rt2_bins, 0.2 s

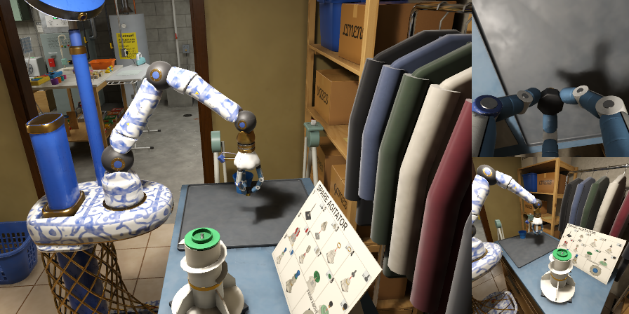R 521 -59 162, 1 1 -100, 66 75 1, 25, tips 0 -21 146, 18 10 146, -17 9 146. Base. Camera 457 -1264 803, 2 92 -39, 100 -4 -4

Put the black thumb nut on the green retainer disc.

0 114 90 143 128 128 136 237 128 128 128 128 128 128 128 128 128 128 128 128
